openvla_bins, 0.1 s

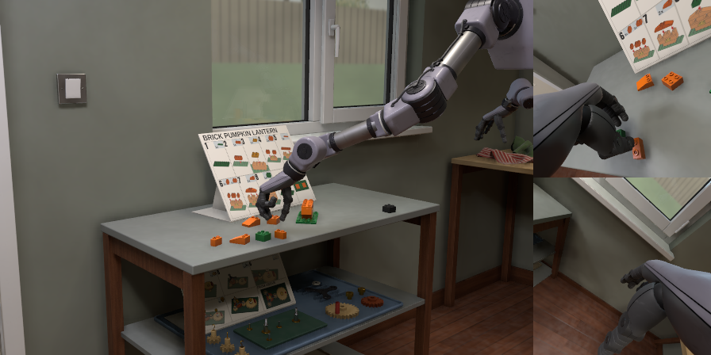R 896 -156 2379, 0 98 18, -64 -14 75, 96, tips 15 -12 123, 26 105 124, 5 106 125, -16 106 122, -40 102 103. L 25 108 1689, -1 98 19, 91 8 -40, 26, tips 15 -26 125, 22 -68 125, 5 -67 125, -11 -40 66, -27 -37 60. Base. Camera 477, 0 -98 -18

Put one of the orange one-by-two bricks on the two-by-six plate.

128 128 128 128 128 128 255 128 128 128 128 128 128 128 128 128 128 128 128 128 128 128 128 128 128 128 128 128 71 128 128 128 128 128 128 128 128 128 128 128 128 128 128 128 128 131 128
